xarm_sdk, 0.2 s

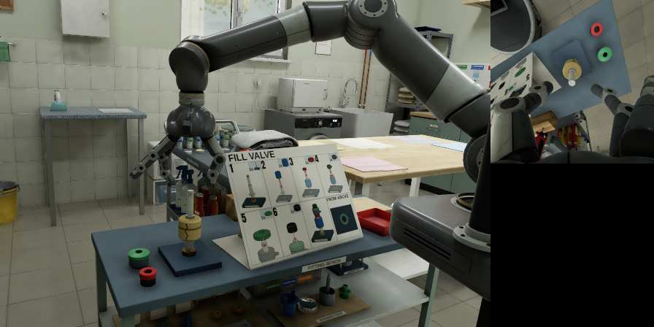R 419 536 997, 0 0 -100, 33 95 0, 71, tips 0 -48 176, 30 124 157, 0 46 178, -30 124 157. Camera -482 702 1259, 92 -31 -23, -31 -95 5
arm.set_servo_cartesian([418.9, 536.4, 997.4, -179.8, 0.1, 160.9])
arm.set_gripper_position(396)
arm.move_thumb(0.0, -48.2, 175.6)
arm.move_index(30.3, 124.5, 157.2)
arm.move_middle(0.0, 46.1, 178.1)
arm.move_ring(-30.3, 124.5, 157.2)

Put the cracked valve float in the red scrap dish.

arm.set_servo_cartesian([418.9, 536.6, 972.1, -179.7, 0.1, 160.9])
arm.set_gripper_position(397)
arm.move_thumb(0.0, -48.5, 175.7)
arm.move_index(30.3, 124.3, 157.3)
arm.move_middle(0.0, 46.2, 178.1)
arm.move_ring(-30.3, 124.3, 157.4)
